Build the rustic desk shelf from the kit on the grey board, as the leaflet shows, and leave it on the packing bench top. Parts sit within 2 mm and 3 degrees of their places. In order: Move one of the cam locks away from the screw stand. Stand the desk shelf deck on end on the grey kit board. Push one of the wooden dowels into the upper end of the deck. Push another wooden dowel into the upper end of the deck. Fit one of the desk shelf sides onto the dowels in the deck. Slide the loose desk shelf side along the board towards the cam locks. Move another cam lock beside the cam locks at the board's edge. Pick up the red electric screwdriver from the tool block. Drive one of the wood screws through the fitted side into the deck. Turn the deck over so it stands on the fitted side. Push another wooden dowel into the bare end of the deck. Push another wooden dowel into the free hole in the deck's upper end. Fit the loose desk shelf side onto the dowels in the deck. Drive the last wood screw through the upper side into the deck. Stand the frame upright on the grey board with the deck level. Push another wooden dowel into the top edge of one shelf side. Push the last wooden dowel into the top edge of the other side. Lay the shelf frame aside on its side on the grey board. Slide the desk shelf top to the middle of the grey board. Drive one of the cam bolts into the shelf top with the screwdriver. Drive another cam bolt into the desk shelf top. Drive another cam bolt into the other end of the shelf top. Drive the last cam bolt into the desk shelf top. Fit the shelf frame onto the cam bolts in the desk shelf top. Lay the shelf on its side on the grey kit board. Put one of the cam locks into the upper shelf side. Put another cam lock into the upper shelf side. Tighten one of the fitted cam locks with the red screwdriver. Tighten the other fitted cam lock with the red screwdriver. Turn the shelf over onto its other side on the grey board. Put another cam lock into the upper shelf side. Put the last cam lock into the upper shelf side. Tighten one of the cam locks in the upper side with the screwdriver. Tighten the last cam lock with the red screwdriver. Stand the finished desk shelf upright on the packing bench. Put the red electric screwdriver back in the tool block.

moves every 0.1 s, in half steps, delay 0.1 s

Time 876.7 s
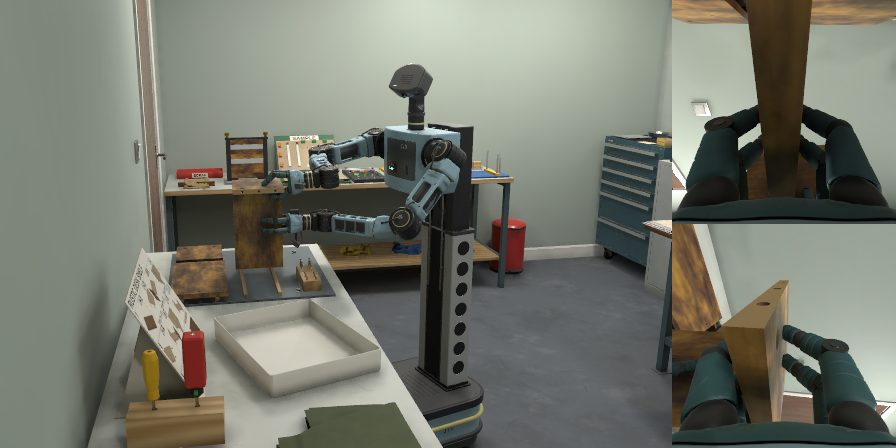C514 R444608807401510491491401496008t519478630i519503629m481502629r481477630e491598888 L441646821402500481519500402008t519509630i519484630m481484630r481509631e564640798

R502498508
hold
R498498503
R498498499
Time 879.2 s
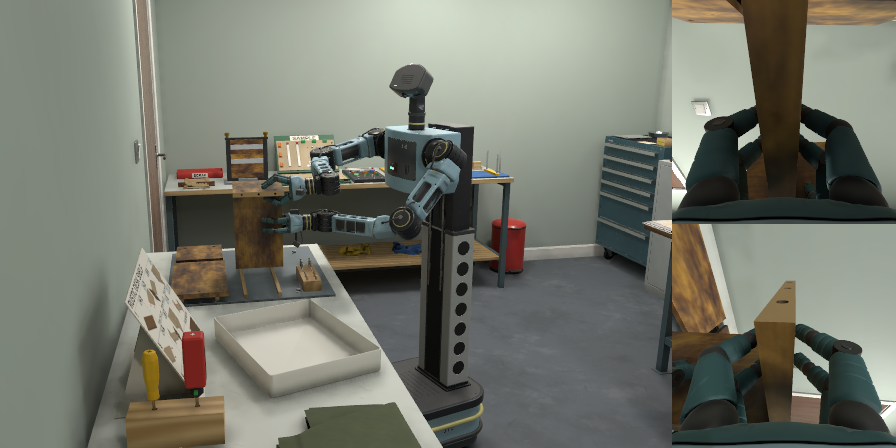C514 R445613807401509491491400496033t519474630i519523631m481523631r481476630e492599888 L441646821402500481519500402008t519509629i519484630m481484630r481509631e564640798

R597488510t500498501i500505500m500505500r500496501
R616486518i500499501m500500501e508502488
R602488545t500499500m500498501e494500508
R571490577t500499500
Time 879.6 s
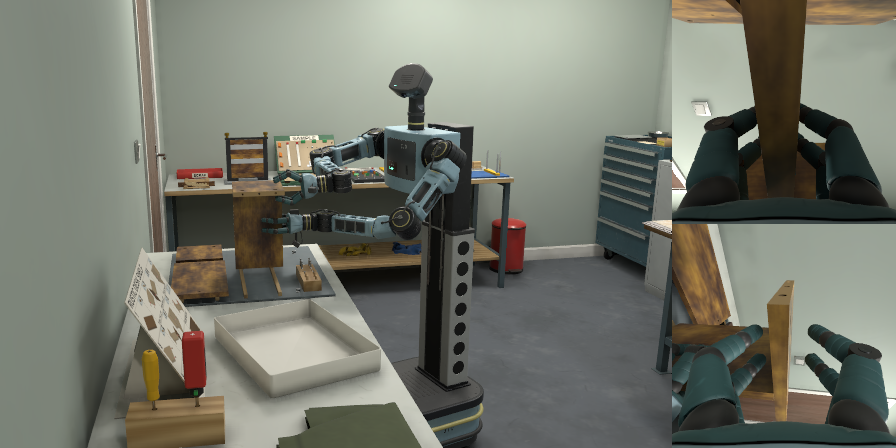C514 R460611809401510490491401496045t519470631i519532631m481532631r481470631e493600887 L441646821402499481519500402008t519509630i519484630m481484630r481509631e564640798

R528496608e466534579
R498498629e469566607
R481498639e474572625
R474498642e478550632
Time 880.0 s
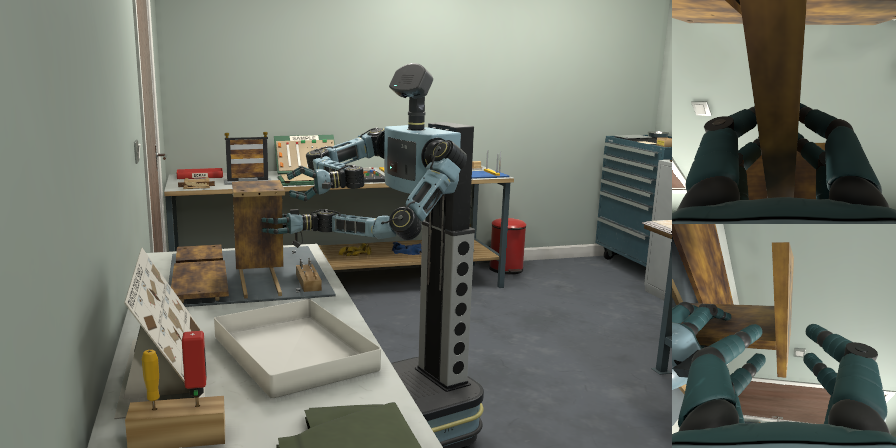C514 R465611826401510490490401496045t519470631i519531631m481531631r481470631e487608903 L441646821402500481519500402008t519509630i519484630m481484630r481509631e564640798

R474498639499504502500e480520636
R471502635498502499500e487502641
R458512623498498489500e498492646
R443524606497492479500e508484648
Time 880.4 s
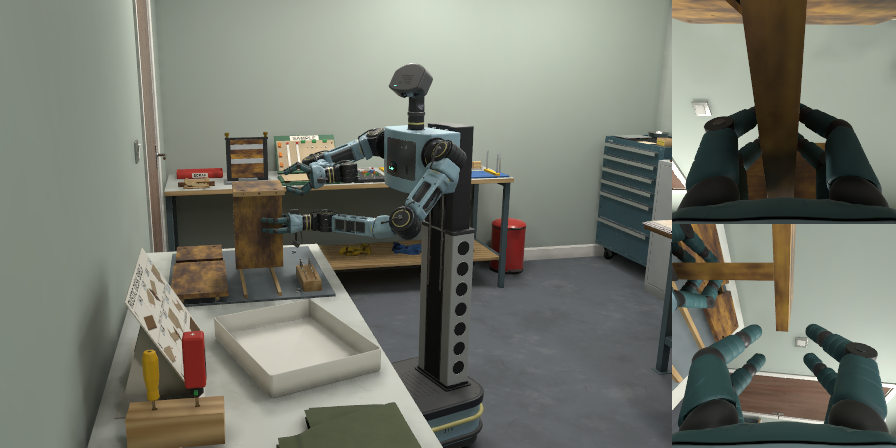C514 R460611849401511490489401496045t519470631i519530631m481531631r481470631e484610927 L441646821402500481519500402008t519509630i519484630m481484630r481509631e564640798

R429536580495488468500
R424544555494484462500 L504492498t499468477m501546463r501456459
R422546537495482458500 L505472489
R422548529493482457500 L508446474
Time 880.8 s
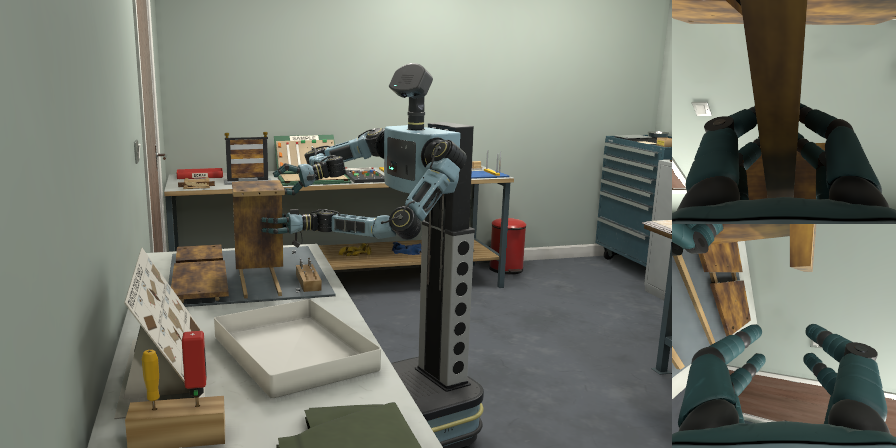C514 R448618862406528482472404497045t519469631i519530631m481531631r481470631e488606948 L441646821402500481519499402008t518509630i519484630m481484630r481509631e564640797

R423546528493482457500 L514420451
R425546529493480457500 L519406429
R424546531493480457500 L522400411
R422546529493480457500 L523402402
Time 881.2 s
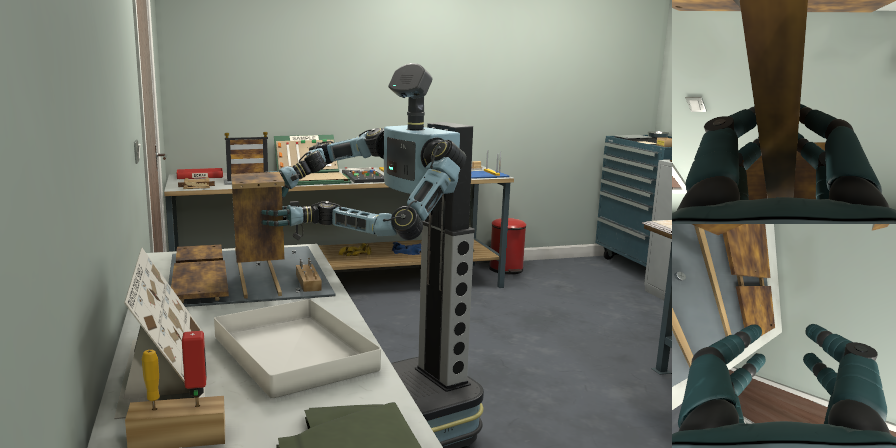C514 R434627866418550471449414496045t519469631i519530631m481531631r481470631e492602959 L443634813402501481519499402008t518509630i519484630m481484630r481509630e566636788

R420546528493480457500 L523402398
R419548530493480457500 L523404398e524448422
R419546530493480457500 L532406399e528444423
R419546530492482458500 L542408403501498503500e538444426
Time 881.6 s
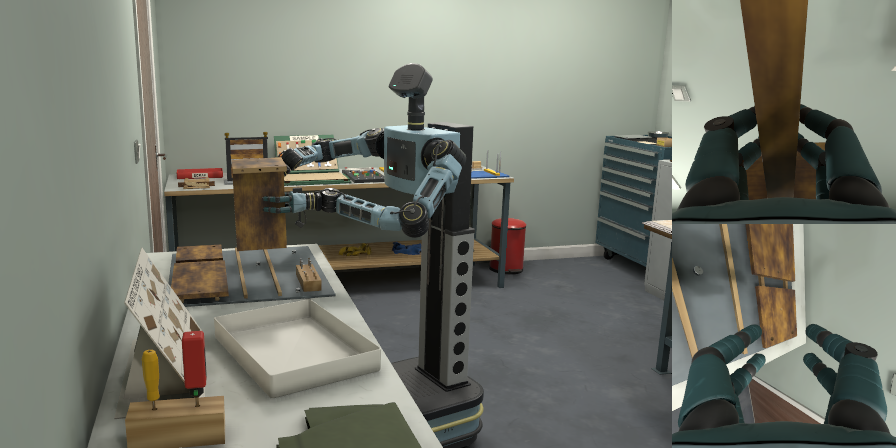C514 R421636871438568461429430492045t519469631i519530631m481531631r481470631e492600960 L446619796402501481519499402008t518509630i519484630m481484630r481509630e571628774

R424542526492482461500 L559412409499496502500e550448430
R431538523493484464500 L572416416501494503500e561450435
R446532519494486469500 L583418421499494502500
R461526515495490475500 L587420421501494503500
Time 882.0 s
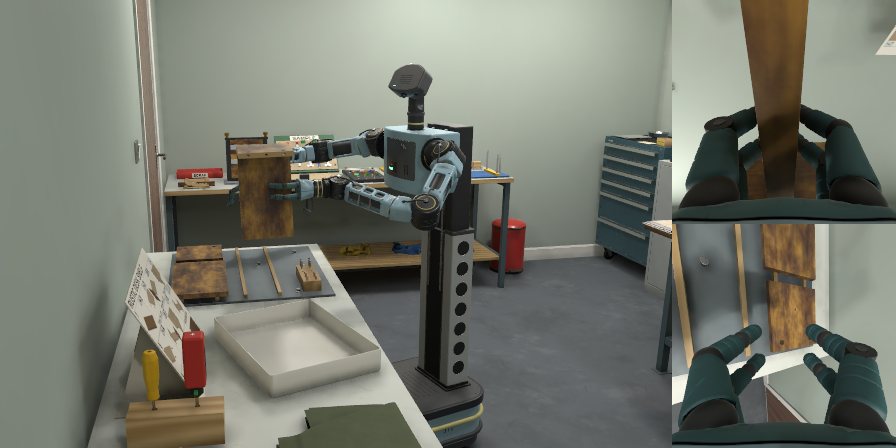C514 R408644876460578452416448487045t519469631i519530631m481531631r481470631e488601951 L455605780402501479521500402008t518509630i519484630m481484630r481509631e581619762

R479514510497494486500 L589422422499492502500
L590422423
R501500503 L589422425498492503500
L588422427
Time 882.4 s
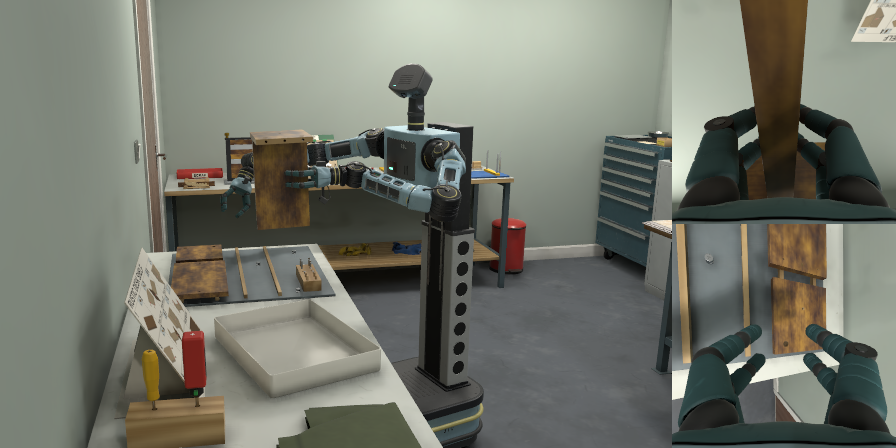C514 R403647877468580450412455484045t519469631i519530631m481531631r481470631e486602947 L470593767403501476524500403008t518509630i519484630m481484630r481509631e596609754

L584426429501492503500
L578432434
L566442446501494503500
L550454459
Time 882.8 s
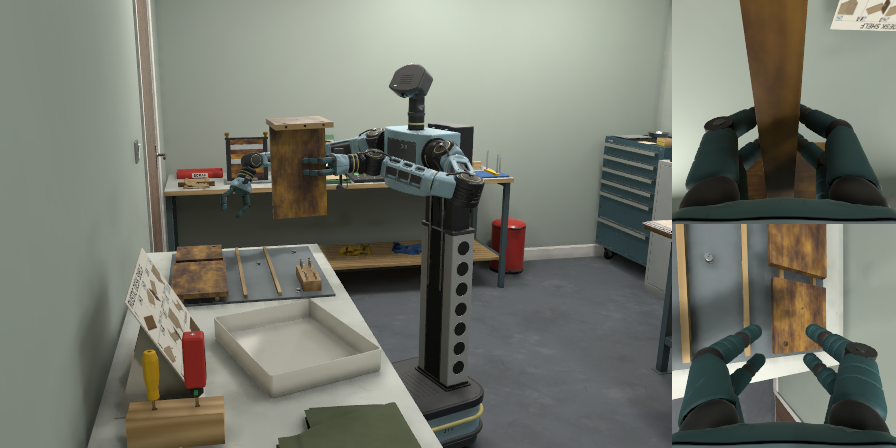C514 R404647877468580450412455484045t519469631i519530631m481531631r481470631e486602947 L484582755404501473527500404008t518509630i519484630m481484630r481509630e610598751

L531468475499496502500
hold
hold
hold
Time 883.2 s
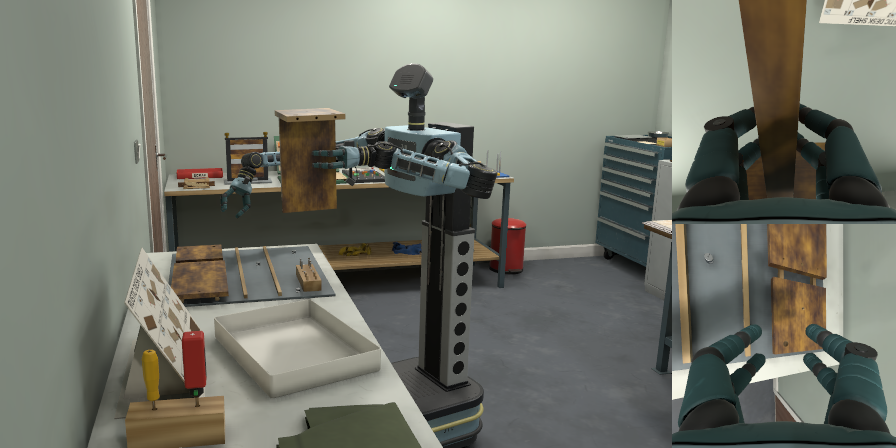C514 R404647877468580450412455484045t519469631i519530631m481531631r481470631e486602946 L489577751404501471529500404008t518509630i519484630m481484630r481509630e614595751

hold
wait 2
L505496503
hold
L504496505
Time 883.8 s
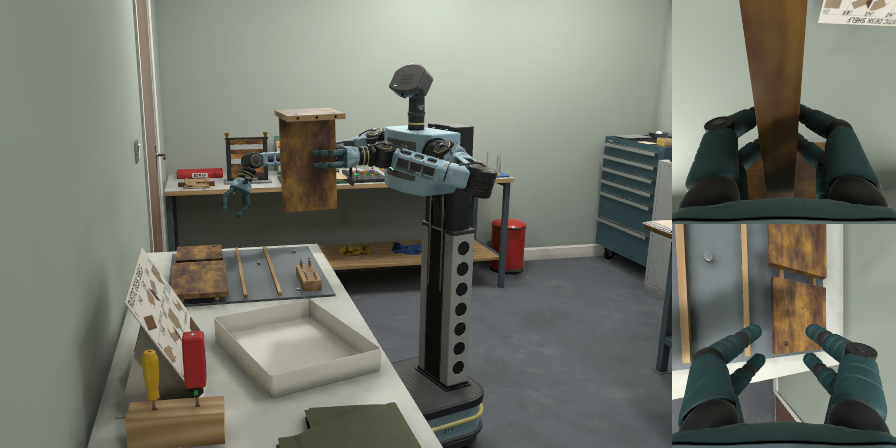C514 R404647877468580450412455484045t519469631i519530631m481531631r481470631e486602947 L489577751404501471529500404008t518509630i519484630m481484630r481509630e615595751

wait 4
R504498505
R506498506 B500498502
R507498507 Lt500469478 B500497504
R508498510500502500500 L504494505498500503500 B501496506
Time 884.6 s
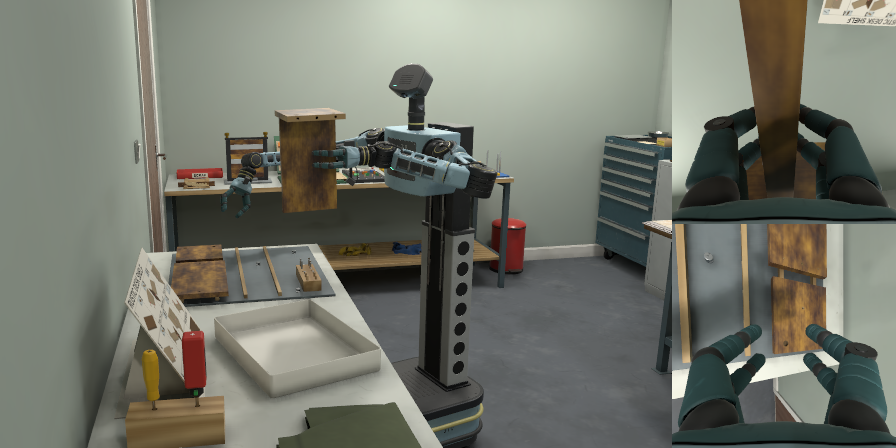C514 R404647877468580450412455484045t519469631i519530631m481531631r481470631e486602947 L489578751404501471529500404008t518509630i519484630m481484630r481509630e615595752

R510498514500504500500 B501495506
R512498515 B501493508
R512498518500504500500 B501492509
R514498519498504499500 B502491511
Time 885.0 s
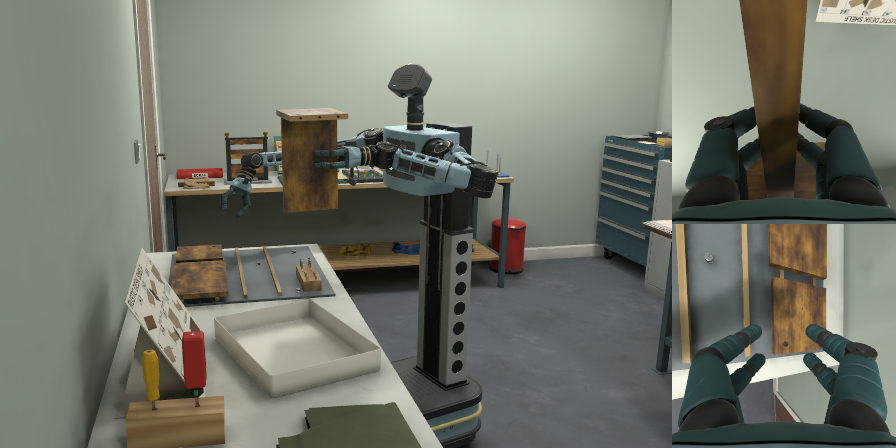C514 R404647876468581450412455484045t519469631i519530631m481531631r481470631e484602950 L490577751405500469531500405008t518509630i519484630m481484630r481509631e616595755

R516498523498506499500 B502490512
R517500521500506500500 B502489513
R519498525500508500500 B502488514
R521498526500508500500 B502488516
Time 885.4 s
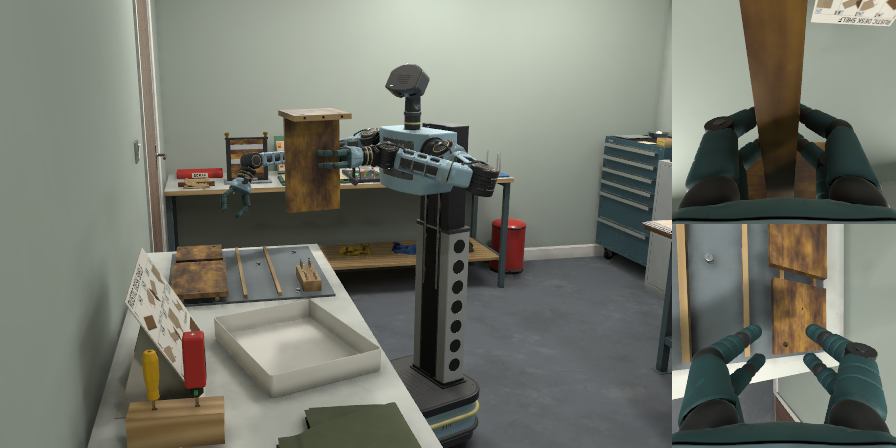C514 R403647877468580450412455484045t519469631i519530631m481531631r481470631e480602954 L492577751406500466534500406008t518509630i519484630m481484630r481509631e618595759

R521498529500508500500 L503494502 B502487517
R523498530500508500500 B503486518
R523498530500508500500 B503484518
R523500530500508500500 B503484519
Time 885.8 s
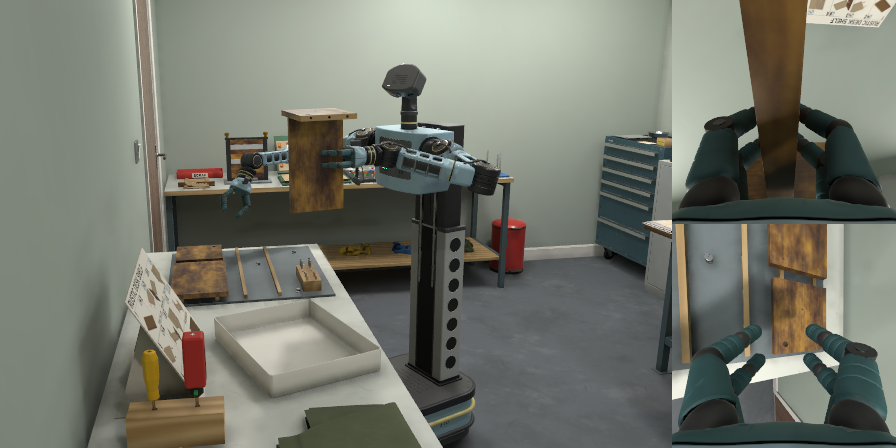C514 R404647876468580450412455484045t519469631i519530631m481531631r481470631e475601959 L495577750408500461539500408008t519509630i519484630m481484630r481509631e621595765

R524500533500510500500 B503484520
R527498535498510499500 B503484520
R528496533498510499500 B503483521
R528498533500510500500 B503482521
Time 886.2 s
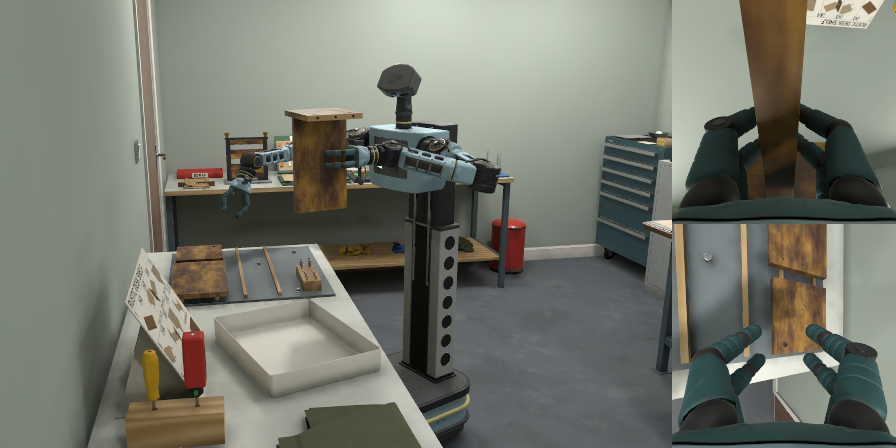C514 R403647877468580450412455484045t519469631i519530631m481531631r481470631e470599964 L498577751410500456544500410008t519509630i519484630m481484630r481509631e623595773

R527500535500510500500 B503482522
R526500537500510500500 B503482522
R526498537500510500500 B503482522
R529498536500510500500 B504482522
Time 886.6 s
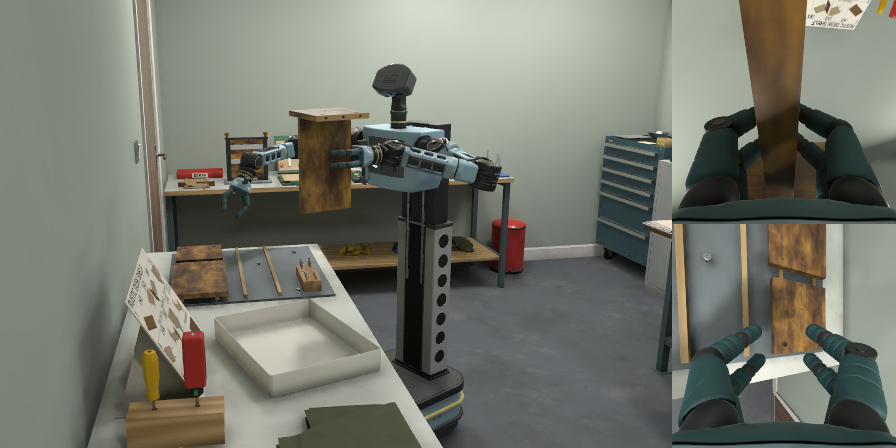C514 R403647877468580449412455484045t519469631i519530631m481531631r481470631e463596969 L502577751413500450550500413008t519509630i519484630m481484630r481509631e625595781

R527498535500510500500 B504482521
R527500535498510499500 B503483521
R527500535501510498500 B503483521
R528498533501510498500 B503483521
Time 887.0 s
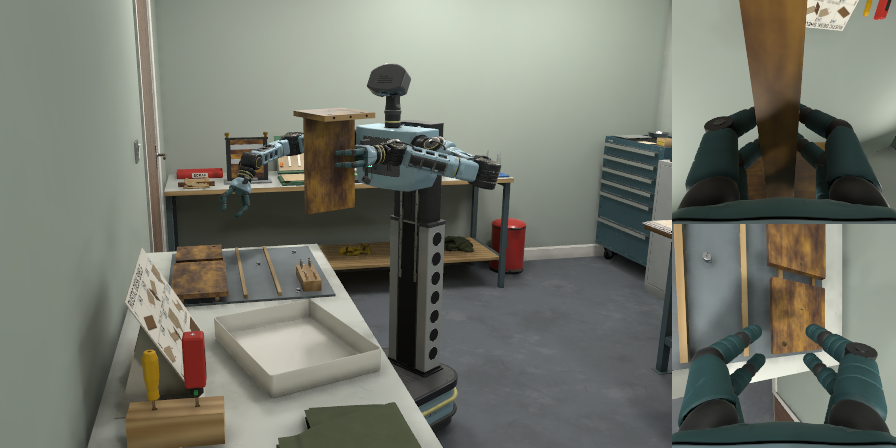C514 R403647877468580449412455484045t519469631i519530631m481531631r481470631e456593972 L505577752416500445555500416008t519509630i519484630m481484630r481509631e626595789

R526496532500510500500 B503483520
R525500531500508500500 B503484520
R524500533500508500500 B503485519
R523500530500508500500 B503486518
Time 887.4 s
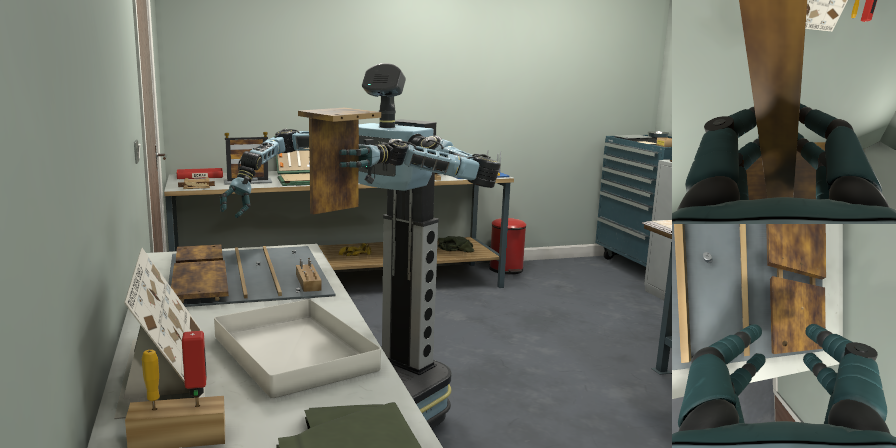C514 R403647877468580450412455484045t519469631i519530631m481531631r481470631e450590975 L509577752420500440560500420008t519509630i519484630m481484630r481509631e627595796

R523498527500508500500 B502486517
R521498526500508500500 B502487516
R519498525500508500500 B502487515
R518498524500506500500 B502489513
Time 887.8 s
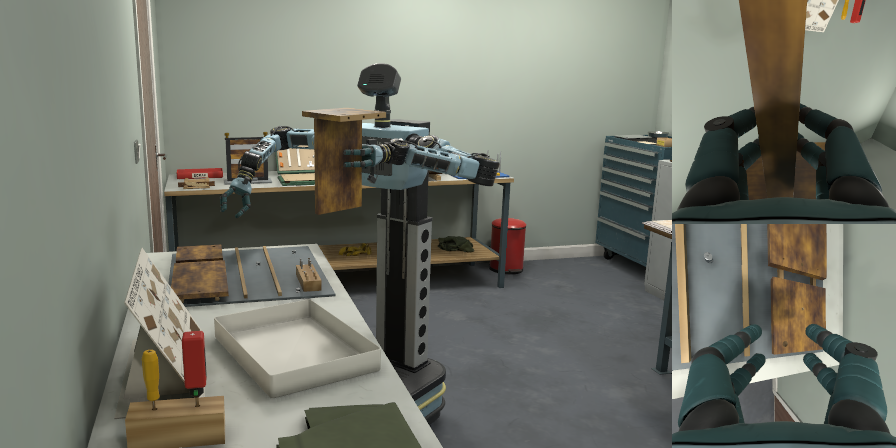C514 R403647877468580450412455484045t519469631i519530631m481531631r481470631e445587976 L511577753423500437563500423008t519509630i519484630m481484630r481509631e628595802

R517498521500506500500 B502490513
R515498520500506500500 B502491511
R515498517 B501491510
R512498515500504500500 B501493508
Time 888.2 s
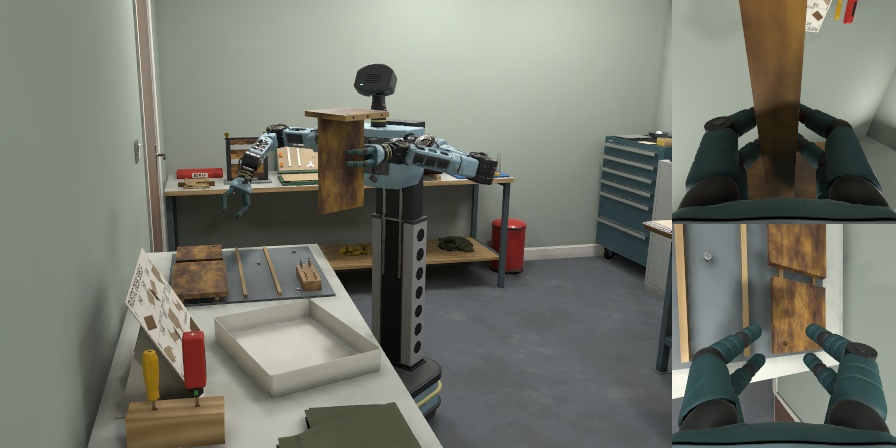C514 R403647877468580450412455484045t519469631i519530631m481531631r481470631e441585977 L513577754425500434566500425008t519509630i519484630m481484630r481509631e628595807

R509498516 B501494507
R508498513498502499500 B501496506
R508500510 B500496505
R507500507500502500500
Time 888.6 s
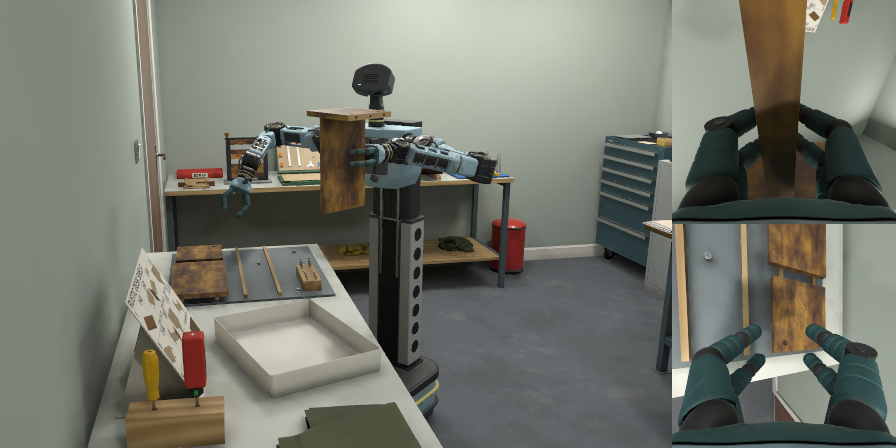C514 R403647877468580449412455484045t519469631i519530631m481531631r481470631e439584978 L514577754426500433567500426008t519509630i519484630m481484630r481509631e628595809

hold
hold
hold
hold
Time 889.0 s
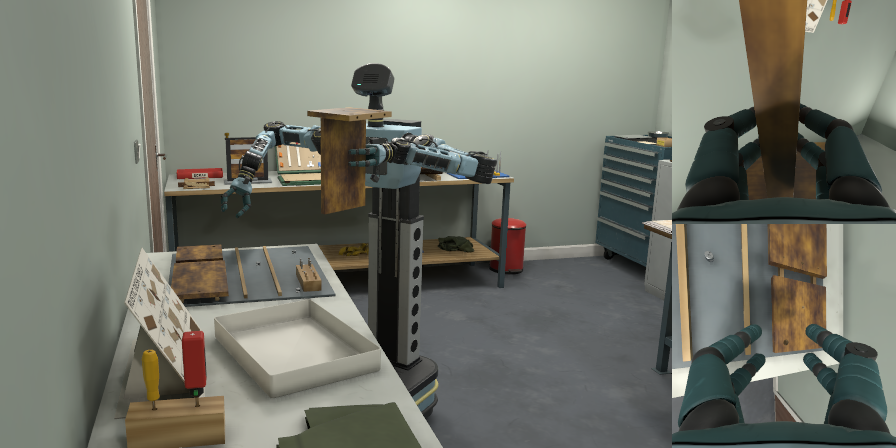C514 R404647878468580450412455484045t519469631i519530631m481531631r481470631e439584978 L515577754426500432568500426008t519509630i519484630m481484630r481509631e628595809

R501498503
hold
hold
R485508497506502494500t500489500i500511500m500511500r500489500
R468518490512502486500t500477500i500523500m500522500r500477500
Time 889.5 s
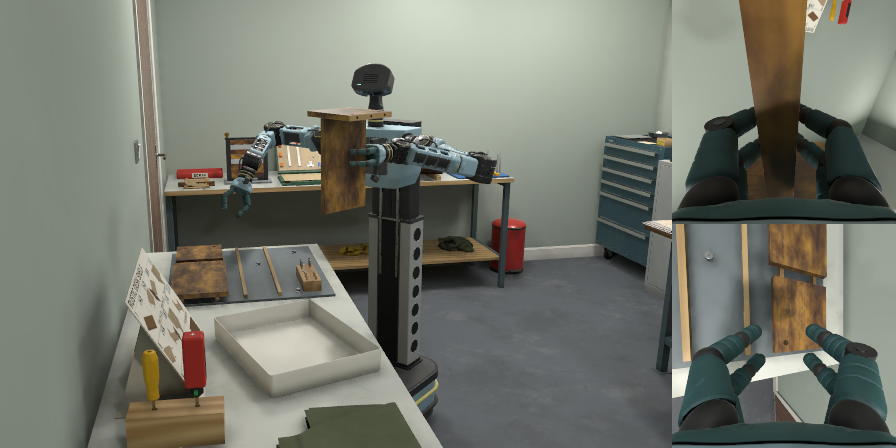C514 R403647877468581450412455484049t519467631i519532631m481533631r481468631e439584977 L515577754426500432568500426008t519509630i519484630m481484630r481509631e628595809

R446528483520504477500t500478500i500523500m500522500r500477500
R430534479525504471500
R423540475530504467500i500507499
R421542473531504465500
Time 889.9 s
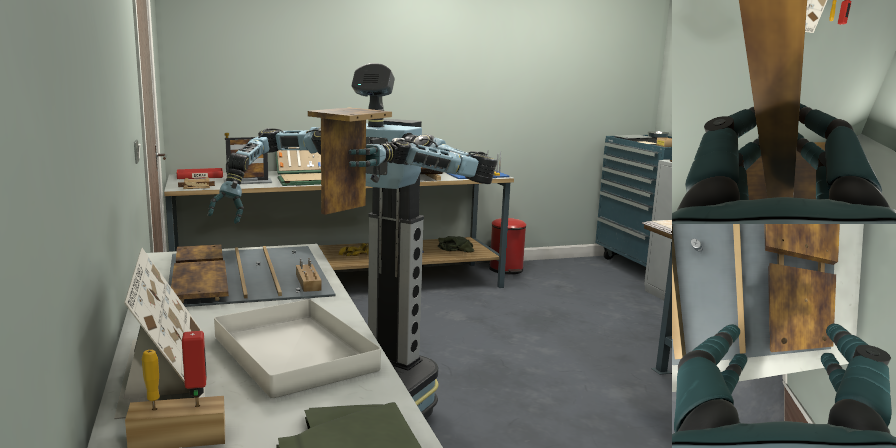C514 R392653874481591462406472481092t519445631i519554632m481553631r481446631e432593965 L514577754426500432568500426008t519509630i519484630m481484630r481509631e628595809

R421546473531504465500
R423550475528506469500
R428562478524504475500
R439574483518504483500
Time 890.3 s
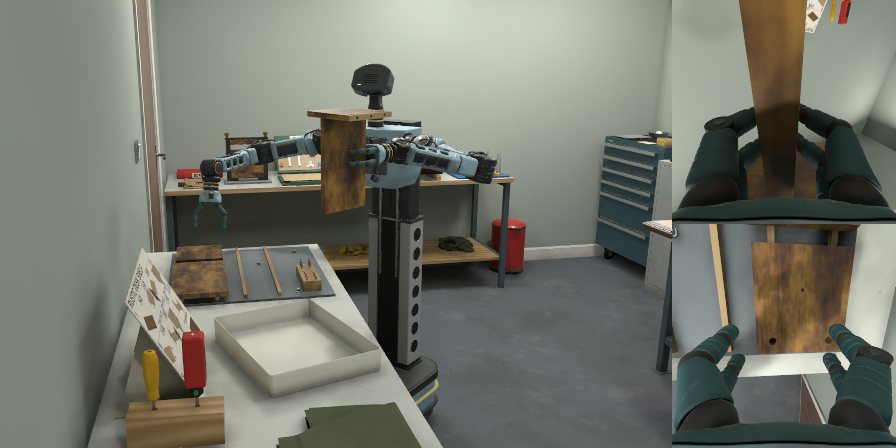C514 R379662870500598478402495481094t519445631i519555631m481554631r481445631e427602942 L514577754426500432568500426008t519509630i519484630m481484630r481509631e628595809

R453574490510502492500
R468562498
R482538502
R492518504
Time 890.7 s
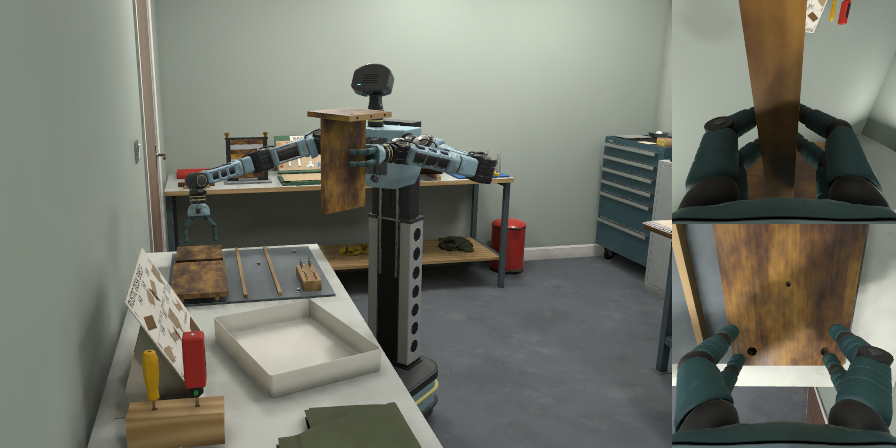C514 R373673868504598483402501481094t519445631i519555631m481554631r481445631e429606927 L515577754426500432568500426008t519509630i519484630m481484630r481509631e628595809

hold
hold
hold
R497514505502500497500
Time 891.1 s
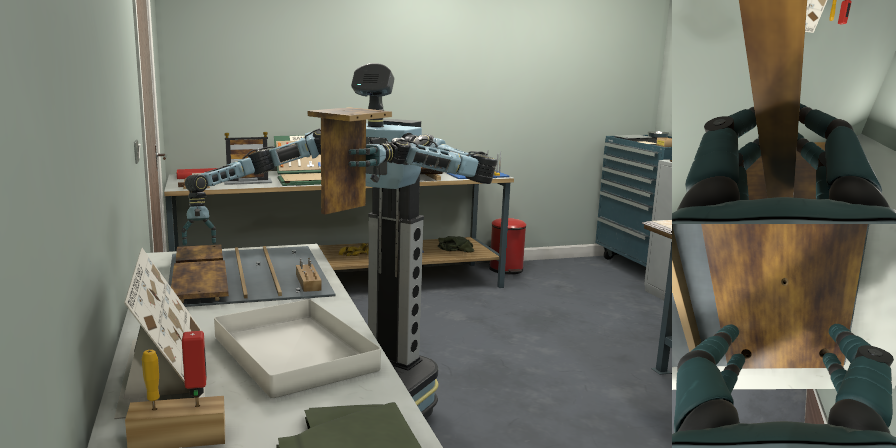C514 R373674868503598483402500481094t519445631i519555631m481554631r481445631e429607927 L515577754426500432568500426008t519509630i519484630m481484630r481509631e628595809

R493526507503500492500
R496532507
R501526506
R504518505
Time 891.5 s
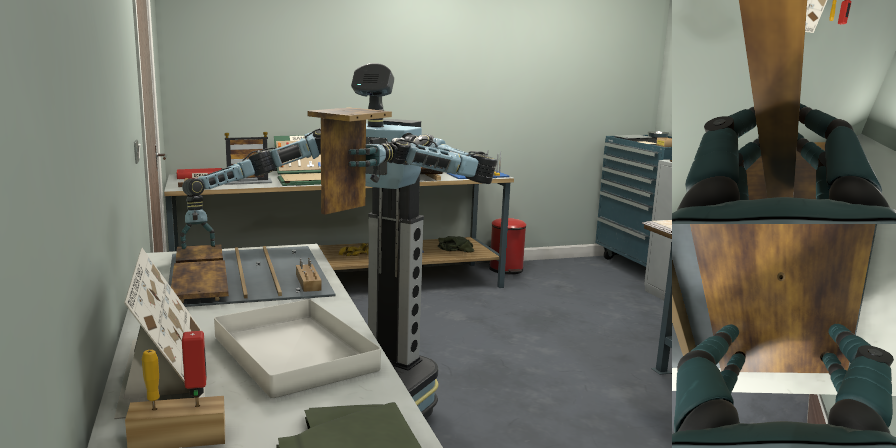C514 R371679868507598484402504481094t519445631i519555631m481554631r481445631e431607918 L515577754426500432568500426008t519509630i519484630m481484630r481509631e628595809

R504512505500500500500m500501500
R512510508 Lt500469479r500456458
R524508511
R547506520
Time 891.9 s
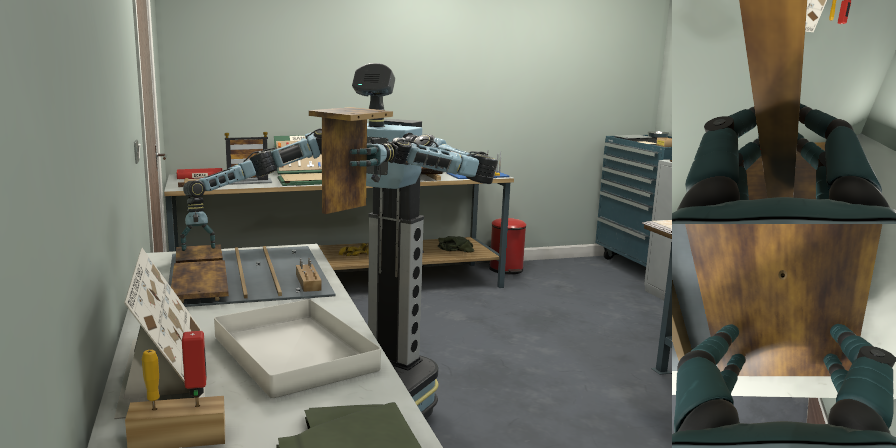C514 R372680869506598483402502481096t519445631i519558630m481556631r481446631e431608920 L515577754426500432568500426008t519509630i519484630m481484630r481509630e628595809

R567506529i500497501
R583504534i500494502m500498500r500497499e491500610
R590504534r500495499
R591504533i500493502m500497500
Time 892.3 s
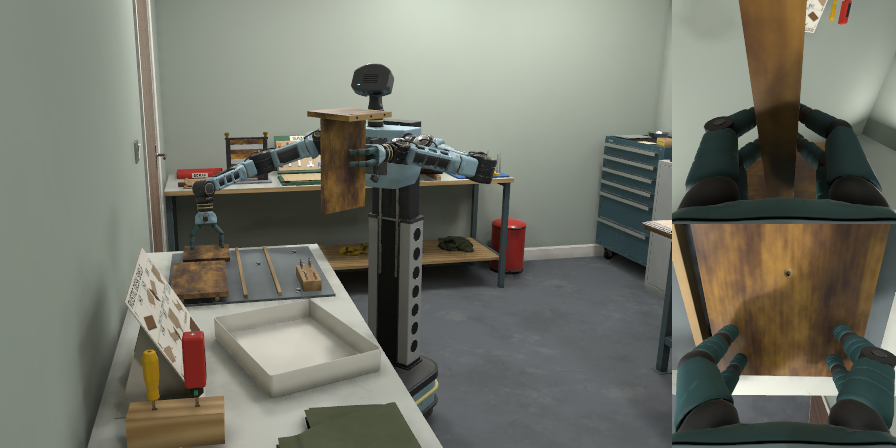C514 R383680873505599483402502481097t519445631i519558630m481557631r481447631e429609940 L515577754426500432568500426008t519509630i519484630m481484630r481509630e628595809

R588504531m500497500r500495499
R585504531r500495499
R585506531i500494501
R585506531i500494502m500497501r500495499
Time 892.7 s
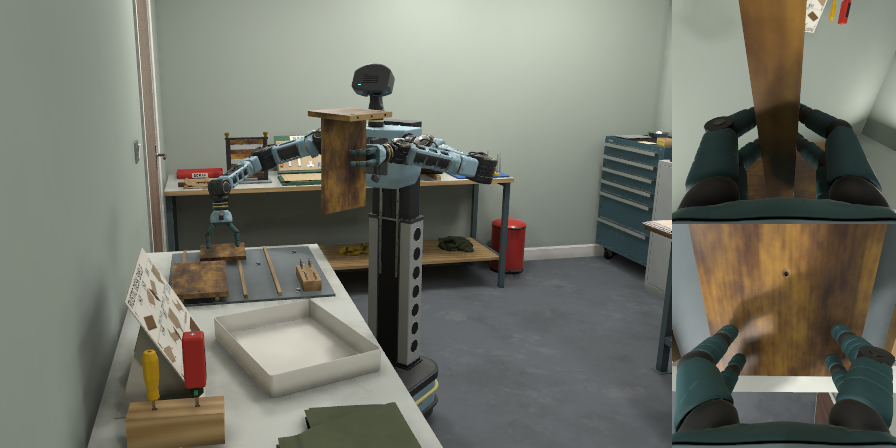C514 R397680877505598483402501482096t519445631i519557631m481556630r481446631e430606952 L515577754426500432568500426008t519509630i519484630m481484630r481509630e628595809

R587506532i500493502r500495499
R587506532r500494499
R587506532
R587506528
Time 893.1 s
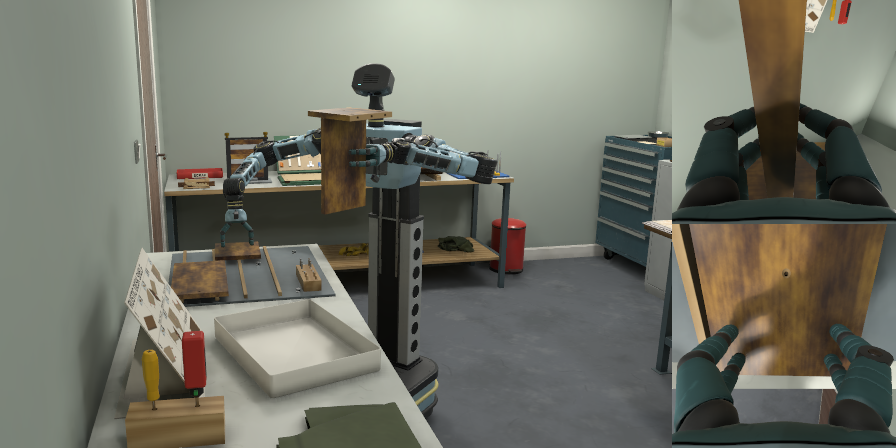C514 R411680881505598483402501481094t519445631i519555631m481555631r481445631e431602960 L515577754426500432568500426008t519509630i519484630m481484630r481509630e628595809

R589506526501500498500
R585508524
R580508520500498500500
R566506516500498500500i500495501
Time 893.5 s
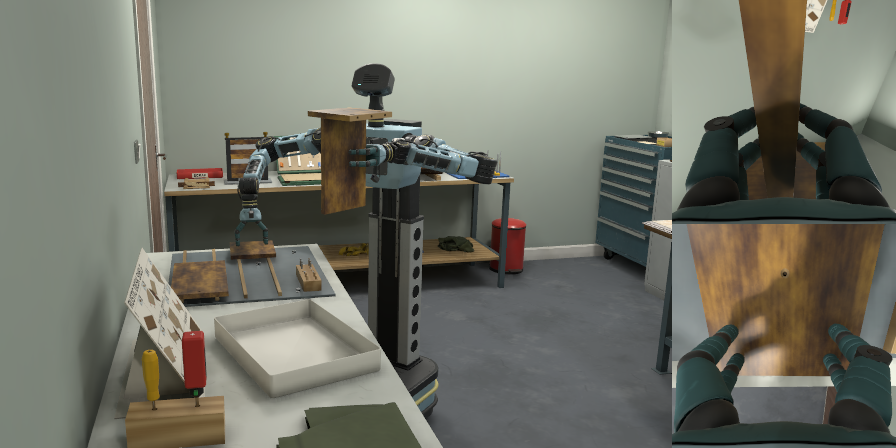C514 R424680884503598482402500482094t519445631i519555631m481554631r481445631e433599965 L515577754426500432568500426008t519509630i519484630m481484630r481509630e628595809

R553506514
R534506511
Rm500499500
R510498507503500499500i500496500m500501500
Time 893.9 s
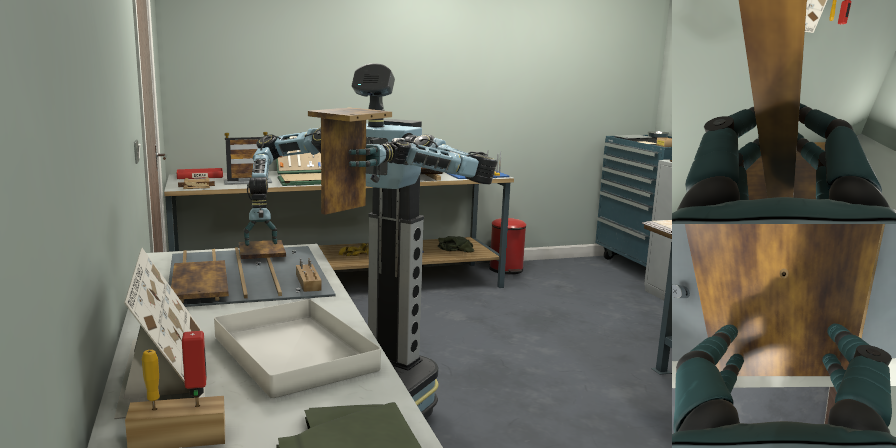C514 R430680885503598482402499481094t519444631i519554632m481554631r481444631e433598967 L515577754426500432568500426008t519509630i519484630m481484630r481509630e628595809

R507490504t499502501i500497500
R507474504r500497499
R504462505t500501500i500501500
R502466504i500503500
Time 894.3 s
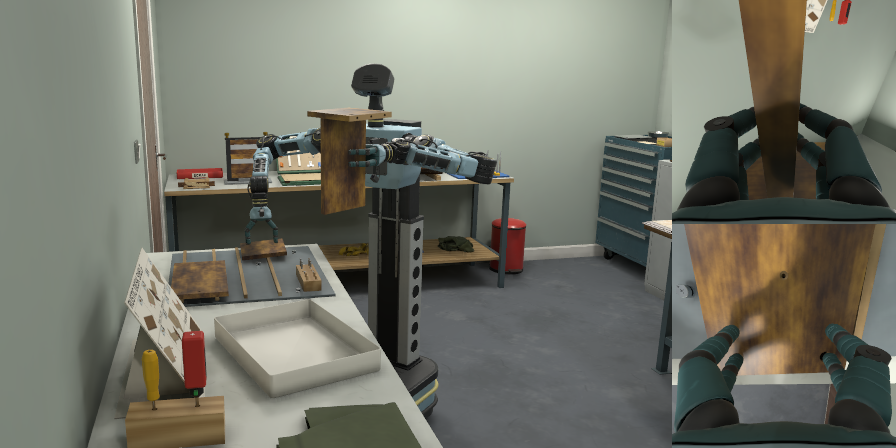C514 R431677886503599483402500481089t518446631i519552632m481554631r481443631e433597967 L514577754426500432568500426008t519509630i519484630m481484630r481509630e628595809

Rr500499500
Rt500499500r500502501
Rr500503501
hold
